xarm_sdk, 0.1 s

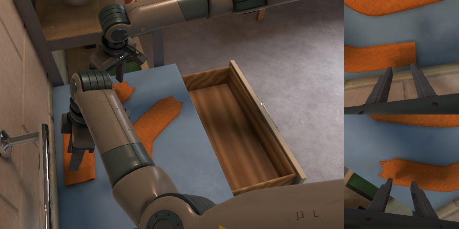R 802 -106 921, 24 -9 -97, 36 93 0, 45. L 777 173 922, 31 21 -93, -55 83 0, 45. Base. Camera 405 458 1604, 20 -58 -79, -94 -33 0
right.set_servo_cartesian([801.7, -106.1, 921.3, 180.0, 15.1, 158.6])
right.set_gripper_position(300)
left.set_servo_cartesian([776.7, 173.1, 922.2, -179.9, 22.2, -146.3])
left.set_gripper_position(299)
base.move(0.0, 0.0, 0.0)

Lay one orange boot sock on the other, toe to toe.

right.set_servo_cartesian([802.1, -108.6, 895.9, 180.1, 15.1, 158.1])
left.set_servo_cartesian([778.6, 168.3, 897.9, -179.9, 22.1, -146.8])
